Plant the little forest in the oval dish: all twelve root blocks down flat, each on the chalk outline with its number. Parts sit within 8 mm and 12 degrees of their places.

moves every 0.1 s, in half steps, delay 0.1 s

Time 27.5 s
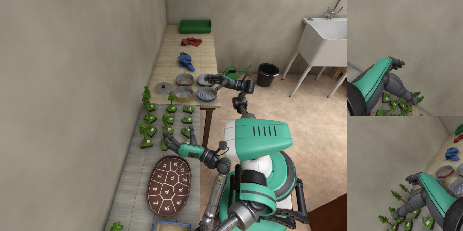C548 R551662457405511471470489595096t515488623i521606624m504606625r487607622l472604602e616734487 L501646359465503593593513535096t515512623i521394624m504394625r487393622l472396602e524712270

hold
R502496499 L502496499
R503488498e512490500 L504488500e498496508
R506478499e519480496 L506478499501500502500e497490514
R508470498501500502500e519474496 L508468498e502482511
R505466497e518470494 L506466499e506474506
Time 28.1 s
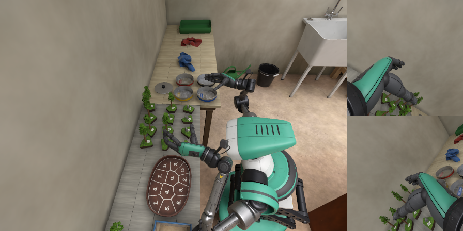C548 R551659457405510471470489595096t515488623i521606624m504606625r487607622l472604602e619731487 L502642359465502594593513535096t515512623i521394624m504394625r487393622l472396602e524711272

R502460499e519462493 L502460499e509468507
R503450501e521452492 L503450498e511460507
R504446500e526446494 L504446500e511458510
R502448499500500500500e526446494 L502448499500500500500e511458507
R500454500e519456493 L500454500e514462503
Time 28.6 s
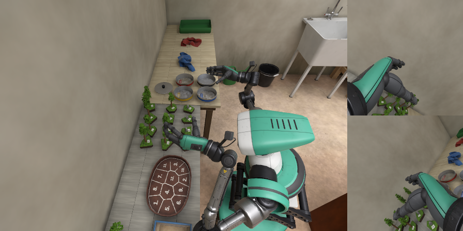C548 R553645457405510471470488595096t515488623i521606624m504606625r487607622l472604602e625719485 L503629358465502594593513535096t515512623i521394624m504394625r487393622l472396602e526701274

R500458500e515458491 L497456499e514462501
R501456497e515458491 L500456500e516462500
R502454499e516454493 L502456499e516460500
R500458500e516458493 L500458500e516462500
R500460500e516458493 L498460501e516462500
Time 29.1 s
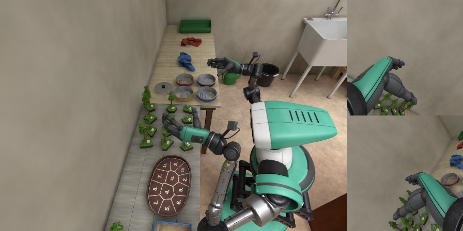C548 R553633457405510471470488595096t515488623i521606624m504606625r487607622l472604602e630706483 L503617358465502594593514535096t515512623i521394624m504394625r487393622l472396602e530690275

R500458500e518456494 L498458501e514462501
R500458500e518456494 L500458500e513464502
R500460500e515458494 L500462500e514466501
R500458500e518456494 L500460500e513464502
R498460501e518456494 L500458500e514464503
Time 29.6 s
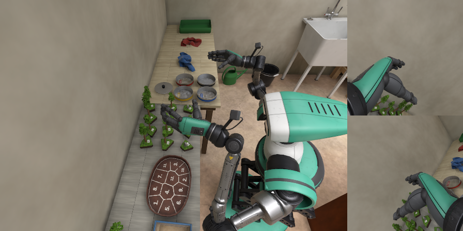C548 R552622457405510471470489595096t515488623i521606624m504606625r487607622l472604602e634695481 L503606358465502594593514535096t515512623i521394624m504394625r487393622l472396602e534680275

R498458501e518454494 L500458500e514462503
R500456500e518450494 L497456499e514460503
R500456500e519450496 L497456499e512462505
R500460500e516454495 L498460501e512464505
R497460499e516454495 L498462501e512464505
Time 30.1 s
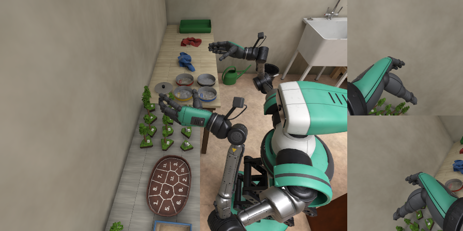C548 R552612457405510471470488595096t515488623i521606624m504606625r487607622l472604602e639681480 L503595358465502594593514535096t515512623i521394624m504394625r487393622l472396602e538670276

R497456499e519448496 L498458501e511462507
R500456500e519448496 L500456500e510462508
R500458500e517448497 L500456500e510462508
R498462501e517452497 L497462499e509464507
R498464501e515454498 L497464499e509468507
